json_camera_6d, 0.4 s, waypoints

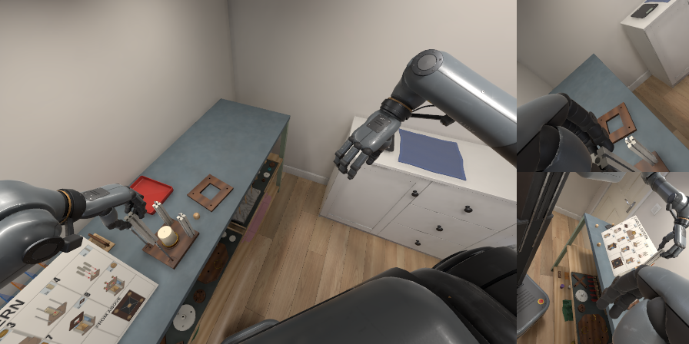R 263 -16 539, 0 66 75, -86 38 -33, 64, tips 17 6 124, 27 87 125, 6 87 125, -16 87 121. L -311 115 514, -2 64 77, -44 68 -58, 17, tips 17 -30 123, 25 -63 124, 6 -64 124, -14 -58 121. Base. Camera 803, 0 -65 -76
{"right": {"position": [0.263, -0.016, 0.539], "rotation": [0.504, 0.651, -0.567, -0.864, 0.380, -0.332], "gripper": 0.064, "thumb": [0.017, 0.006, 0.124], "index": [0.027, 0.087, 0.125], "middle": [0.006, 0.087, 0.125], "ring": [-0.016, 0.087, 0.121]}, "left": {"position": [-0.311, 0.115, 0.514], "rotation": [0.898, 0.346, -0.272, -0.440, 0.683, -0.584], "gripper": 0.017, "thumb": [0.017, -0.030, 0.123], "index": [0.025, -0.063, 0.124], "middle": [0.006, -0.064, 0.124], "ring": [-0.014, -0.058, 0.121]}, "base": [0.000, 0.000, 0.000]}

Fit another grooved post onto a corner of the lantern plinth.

{"right": {"position": [0.263, -0.015, 0.538], "rotation": [0.504, 0.651, -0.567, -0.864, 0.380, -0.332], "gripper": 0.064, "thumb": [0.017, 0.006, 0.124], "index": [0.027, 0.086, 0.125], "middle": [0.006, 0.086, 0.125], "ring": [-0.016, 0.086, 0.121]}, "left": {"position": [-0.310, 0.122, 0.522], "rotation": [0.898, 0.346, -0.271, -0.439, 0.683, -0.584], "gripper": 0.002, "thumb": [0.019, -0.045, 0.119], "index": [0.024, -0.053, 0.121], "middle": [0.006, -0.058, 0.122], "ring": [-0.014, -0.058, 0.121]}, "base": [0.000, 0.000, 0.000]}
